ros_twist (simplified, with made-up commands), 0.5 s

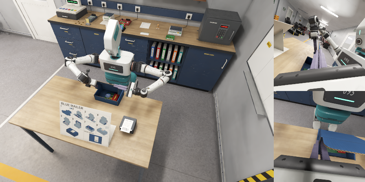R 371 -90 957, -50 2 -87, 0 100 3, 8. L 385 118 1038, -4 -100 0, -82 3 58, 2. Base. Camera 1180 508 1952, -65 -16 -75, -27 96 3

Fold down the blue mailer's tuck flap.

right_twist: {linear: {x: 0.033, y: -0.037, z: 0.051}, angular: {x: 0.43, y: -0.19, z: -0.27}}
right_gripper: {position: 0.016}
left_twist: {linear: {x: 0.023, y: 0.000, z: -0.025}, angular: {x: 0.04, y: 0.77, z: 0.00}}
left_gripper: {position: 0.000}
cmd_vel: {linear: {x: 0.000, y: 0.000}, angular: {z: 0.000}}
